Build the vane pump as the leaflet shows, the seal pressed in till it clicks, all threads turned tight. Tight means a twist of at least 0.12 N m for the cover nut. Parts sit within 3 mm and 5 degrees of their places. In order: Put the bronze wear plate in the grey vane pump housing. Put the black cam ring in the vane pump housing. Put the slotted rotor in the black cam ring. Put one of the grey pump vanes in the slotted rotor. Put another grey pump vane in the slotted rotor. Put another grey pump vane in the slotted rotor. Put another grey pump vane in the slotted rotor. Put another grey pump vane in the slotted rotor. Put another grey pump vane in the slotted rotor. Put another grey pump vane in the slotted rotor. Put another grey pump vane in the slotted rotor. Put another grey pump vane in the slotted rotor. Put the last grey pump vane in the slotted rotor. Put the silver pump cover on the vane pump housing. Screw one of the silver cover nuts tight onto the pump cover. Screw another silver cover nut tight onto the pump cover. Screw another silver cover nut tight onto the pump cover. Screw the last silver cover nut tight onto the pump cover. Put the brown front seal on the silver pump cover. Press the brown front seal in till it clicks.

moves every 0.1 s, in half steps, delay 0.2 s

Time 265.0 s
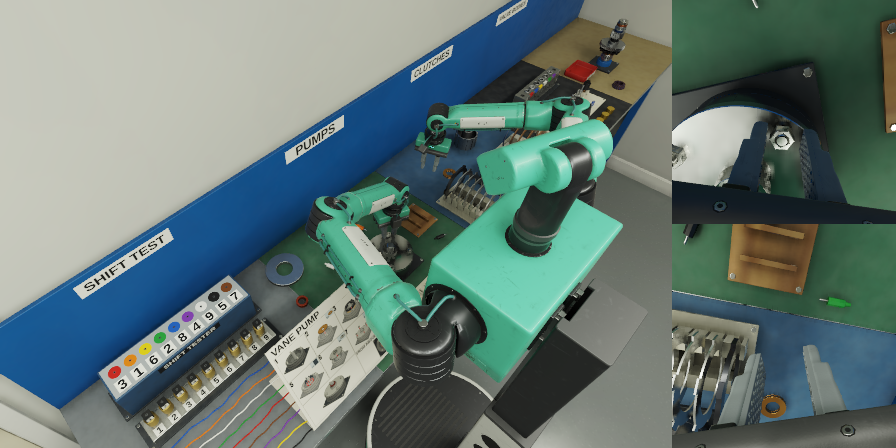C551 R576772538500600500408500540032e663698508 L538802486499600500588501548027e492704419

L499498497500384500500
L499498497502384501500
L501498496502384501500
L500498496500392500500
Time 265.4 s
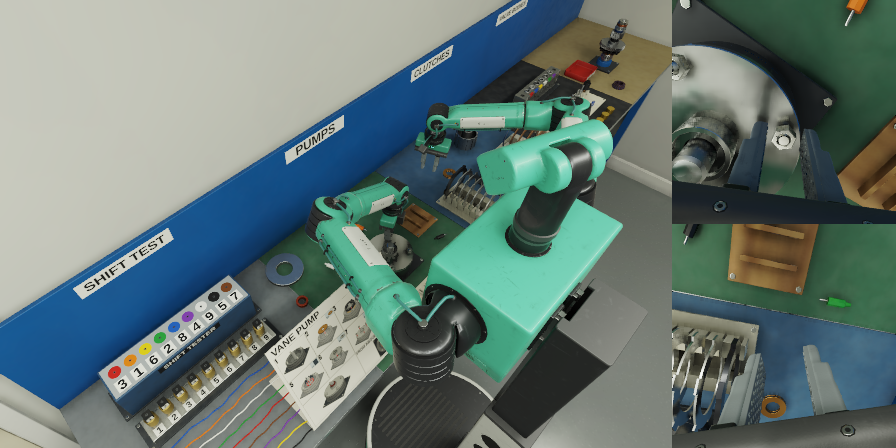C551 R576772538500600500408500540032e663698508 L538802486500600500523501597027e492704419

L499498497500430500500
L499498497500472500500
hold
hold
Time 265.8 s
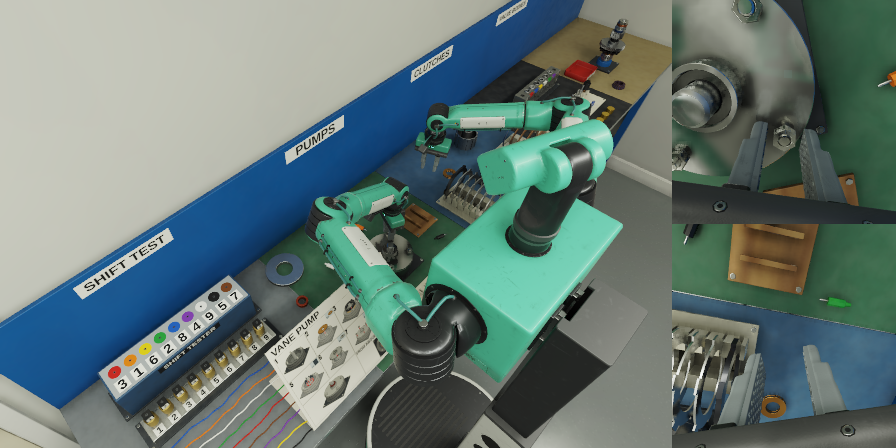C551 R576772538500600500408500540032e663698508 L537802486499600500462500592027e492704418

L501498496500516500473
L501500496500538500500
L499500497500572500500
L500500496500598500500
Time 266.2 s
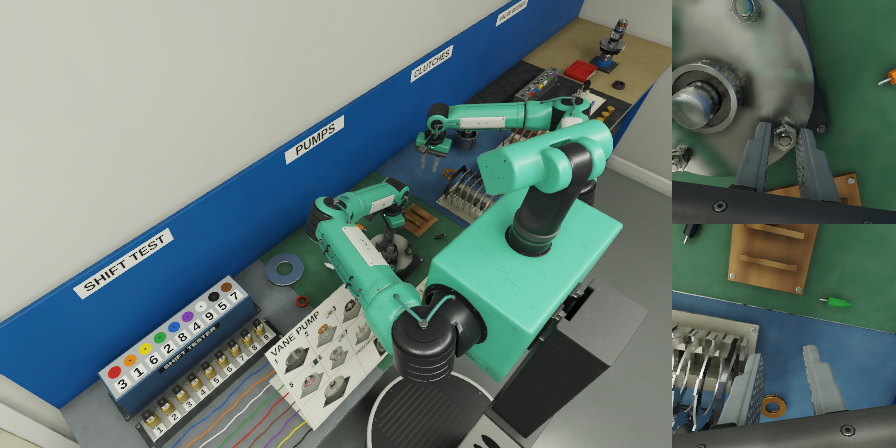C551 R576772538500600500408500540032e663698508 L538802486499600500469500595017e492704419

L500500496500612500500
L499500497500616500500
L501500498500616500500
L501500498500616500500
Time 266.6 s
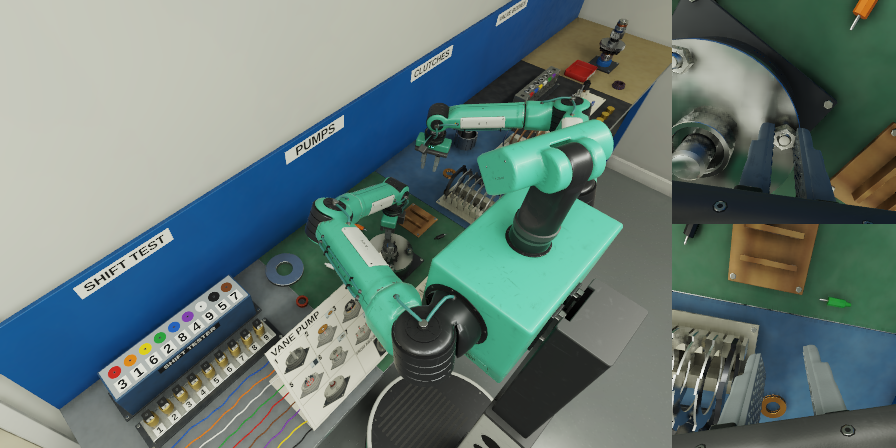C551 R577772538500600500408500540032e663698508 L538802486499600500537500593016e492704418

L501498498498616499500e507500503
L501498498498616499500
L501498498500616500500
L501498498500616500500
